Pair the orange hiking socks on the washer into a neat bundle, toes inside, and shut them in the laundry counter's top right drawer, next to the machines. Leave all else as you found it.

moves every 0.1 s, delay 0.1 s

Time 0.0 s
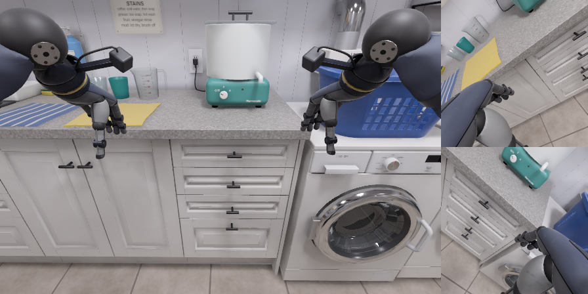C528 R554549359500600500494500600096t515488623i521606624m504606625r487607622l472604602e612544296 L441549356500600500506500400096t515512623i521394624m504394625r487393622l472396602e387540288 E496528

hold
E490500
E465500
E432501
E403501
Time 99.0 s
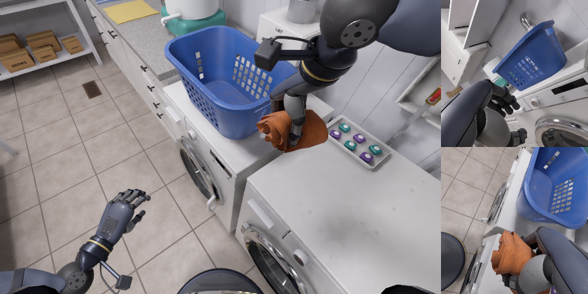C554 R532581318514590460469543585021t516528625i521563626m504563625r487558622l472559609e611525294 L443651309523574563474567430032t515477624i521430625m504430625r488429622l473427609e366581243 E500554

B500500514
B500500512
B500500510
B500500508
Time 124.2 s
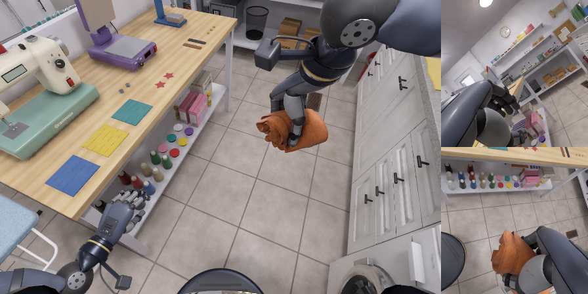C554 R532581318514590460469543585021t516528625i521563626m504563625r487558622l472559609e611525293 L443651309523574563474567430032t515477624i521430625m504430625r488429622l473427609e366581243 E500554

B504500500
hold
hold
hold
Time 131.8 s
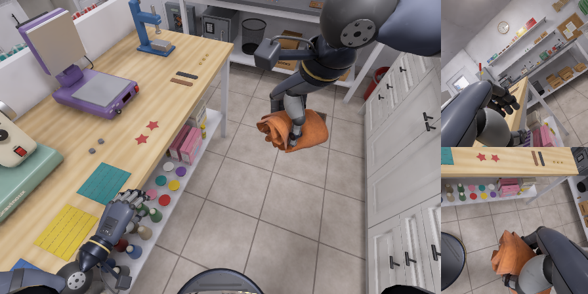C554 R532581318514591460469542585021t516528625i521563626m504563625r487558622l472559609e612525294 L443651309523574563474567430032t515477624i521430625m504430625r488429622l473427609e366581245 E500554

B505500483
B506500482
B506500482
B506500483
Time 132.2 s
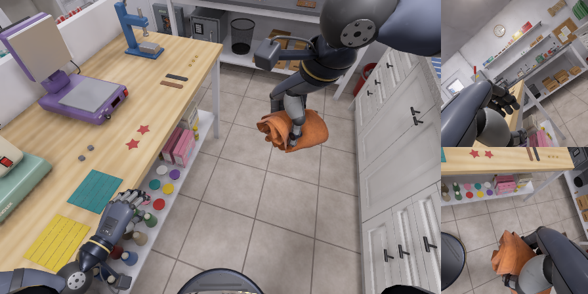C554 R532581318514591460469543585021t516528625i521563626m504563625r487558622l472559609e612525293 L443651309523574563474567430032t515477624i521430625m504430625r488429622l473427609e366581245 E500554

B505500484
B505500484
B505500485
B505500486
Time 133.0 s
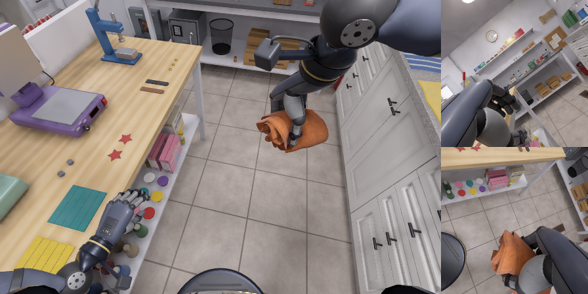C554 R532581318514590460469543585021t516528625i521563626m504563625r487558622l472559609e611525293 L443651309523574563474567430032t515477624i521430625m504430625r488429622l473427609e366581243 E500554

hold
B500500499
B500500498
B501500496
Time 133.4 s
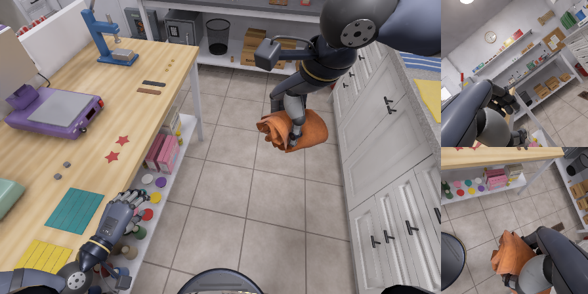C554 R532581318514590460469543585021t516528625i521563626m504563625r487558622l472559609e611525293 L443651309523574563474567430032t515477624i521430625m504430625r488429622l473427609e366581243 E500554

B502500494
B503500492
B504500490
B504500488
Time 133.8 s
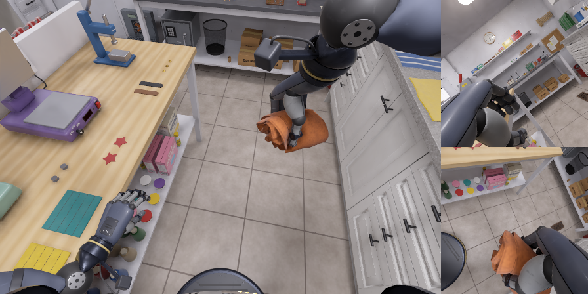C554 R532581318514591460469543585021t516528625i521563626m504563625r487558622l472559609e612525294 L443651309523574563474567430032t515477624i521430625m504430625r488429622l473427609e366581244 E500554

B504500486
B505500484
B506500483
B506500483
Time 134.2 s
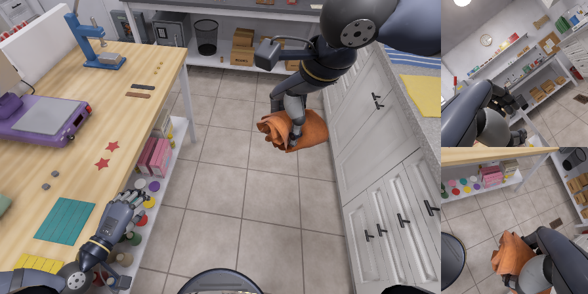C554 R532581318514591460469542585021t516528625i521563626m504563625r487558622l472559609e612525294 L443651309523574563474567430032t515477624i521430625m504430625r488429622l473427609e366581245 E500554

B505500483
B505500483
B505500483
B506500484
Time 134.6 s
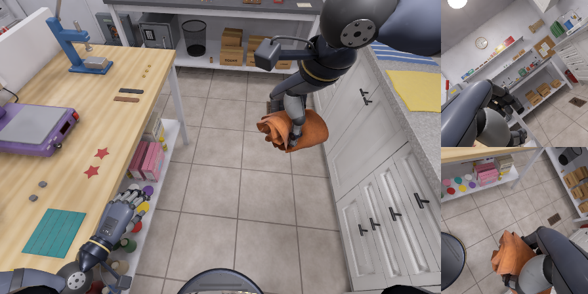C554 R532581318514590460469543585021t516528625i521563626m504563625r487558622l472559609e612525293 L443651309523574563474567430032t515477624i521430625m504430625r488429622l473427609e366581245 E500554

B505500484
B505500486
B504500487
B504500489
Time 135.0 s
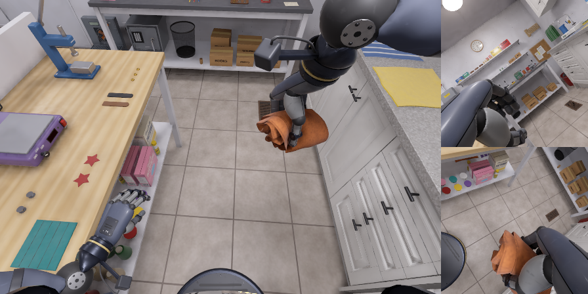C554 R532581318514590460469543585021t516528625i521563626m504563625r487558622l472559609e612525293 L443651309523574563474567430032t515477624i521430625m504430625r488429622l473427609e366581244 E500554

B503500491
B502500494
B501500496
hold
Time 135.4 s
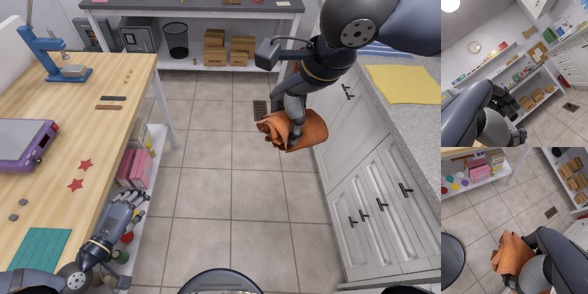C554 R532581318514590460469543585021t516528625i521563626m504563625r487558622l472559609e611525294 L443651309523574563474567430032t515477624i521430625m504430625r488429622l473427609e366581243 E500554

B500500499
B501500497
B502500495
B502500493
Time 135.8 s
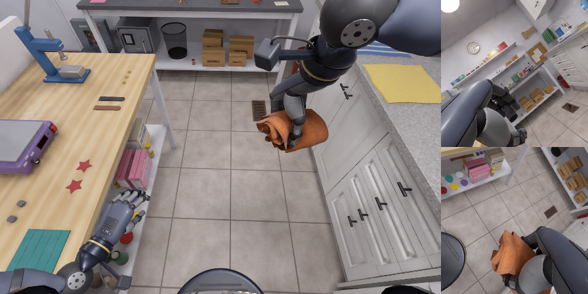C554 R532581318514591460469542585021t516528625i521563626m504563625r487558622l472559609e612525294 L443651309523574563474567430032t515477624i521430625m504430625r488429622l473427609e366581244 E500554

B503500491
B504500489
B504500487
B504500485
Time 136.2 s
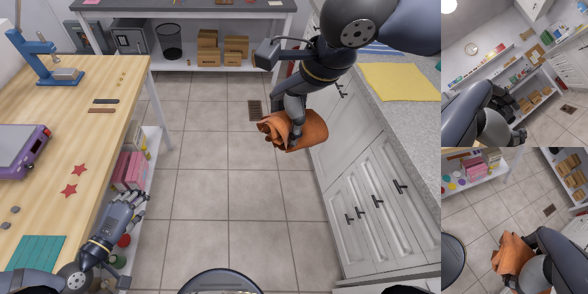C554 R532581318514591460469543585021t515528625i521563626m504563625r487558622l472559609e611525294 L443651309523574563474567430032t515477624i521430625m504430625r488429622l473427609e366581244 E500554

B505500484
B506500484
B506500483
B506500482
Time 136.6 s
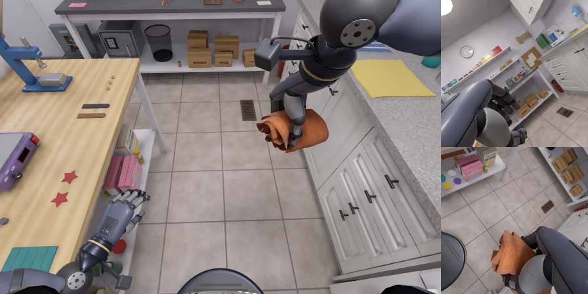C554 R532581318514591460469542585021t515528625i521563626m504563625r487558622l472559609e612525293 L443651309523574563474567430032t515477624i521430625m504430625r488429622l473427609e366581245 E500554

B505500482
B505500483
B505500484
B505500484
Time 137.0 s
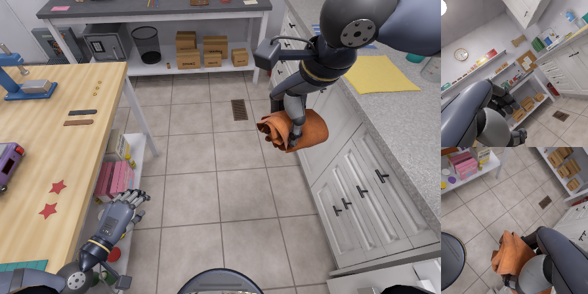C554 R532581318514591460469543585021t515528625i521563626m504563625r487558622l472559609e612525293 L443651309523574563474567430032t515477624i521430625m504430625r488429622l473427609e366581245 E500554

B505500485
B505500487
B504500489
B503500490
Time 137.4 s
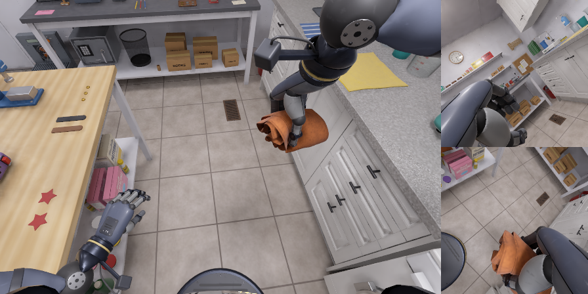C554 R532581318514590460469543585021t515528625i521563626m504563625r487558622l472559609e612525293 L443651309523574563474567430032t515477624i521430625m504430625r488429622l473427609e366581244 E500554

B502500492
B502500495
B501500497
hold
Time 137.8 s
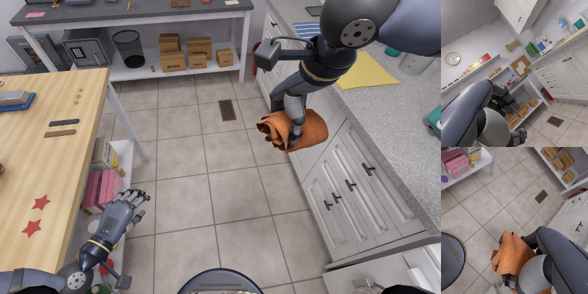C554 R532581318514591460469542585021t515528624i521563626m504563625r487558622l472559609e611525294 L443651309523574563474567430032t515477624i521430625m504430625r488429622l473427609e366581244 E500554

B501500498
B502500497
B502500494
B502500492
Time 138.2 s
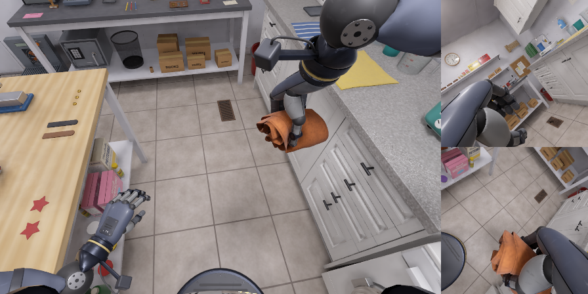C554 R532581318514591460469542585021t515528625i521563626m504563625r487558622l472559609e611525294 L443651309523574563474567430032t515477624i521430625m504430625r488429622l473427609e366581244 E500554

B503500489
B504500488
B505500486
B505500485
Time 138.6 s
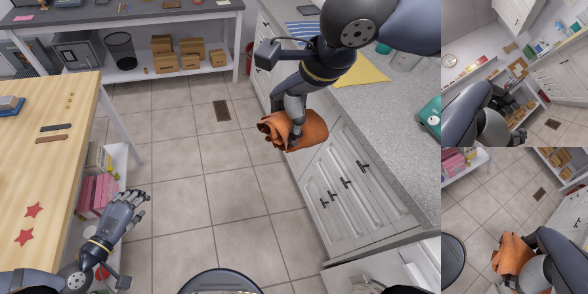C554 R532581318514591460469543585021t515528625i521563626m504563625r487558622l472559609e611525294 L443651309523574563474567430032t515477624i521430625m504430625r488429622l473427609e366581244 E500554

B505500483
B505500483
B506500483
B506500483
